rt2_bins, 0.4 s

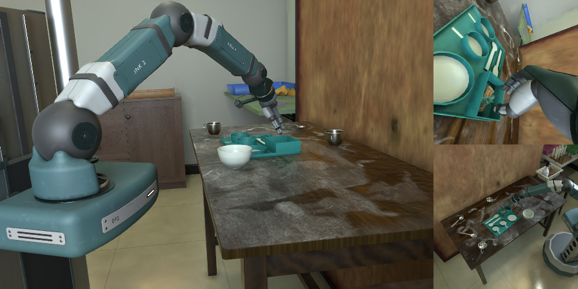R 348 693 81, 40 6 -91, -10 99 2, 38, tips 15 20 124, 21 73 126, 4 73 125. Base. Camera 499 -542 315, -28 93 -22, 96 28 -5

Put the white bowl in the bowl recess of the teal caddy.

0 94 67 142 150 151 101 149 128 128 128 128 128 128 128 128 128 128 128 128
